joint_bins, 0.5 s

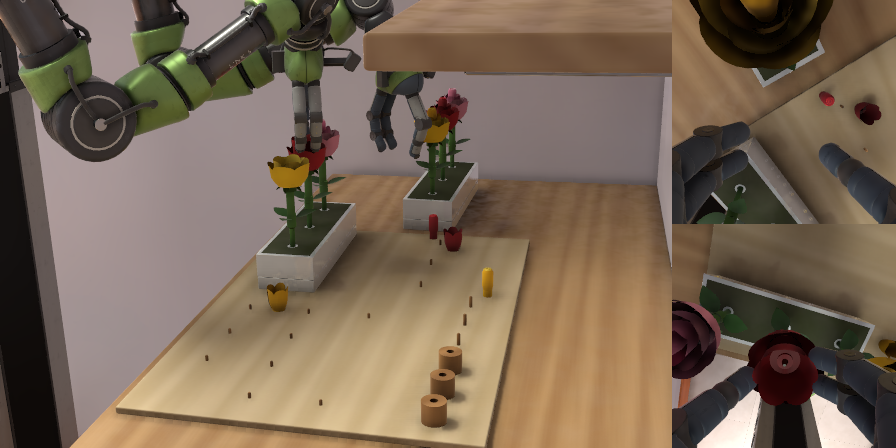R joints -44 15 104 37 -100 125, 379 155 206, -1 -1 -100, 37 -93 0, 38, tips 0 -28 145, 12 26 146, -12 27 147. L joints 19 2 113 32 -90 131, 495 303 162, 0 1 -100, 79 -61 -1, 51, tips 0 35 145, 12 -33 146, -12 -34 147. Torso joints 768. Base. Camera 797 -1203 546, -25 91 -32, 97 25 -4

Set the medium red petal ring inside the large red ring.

128 128 127 128 129 128 47 128 128 128 128 128 128 128 128 128 128 128 128 128 128 128 99 128 126 128 128 131 128 128 130 128 128 128 128 128
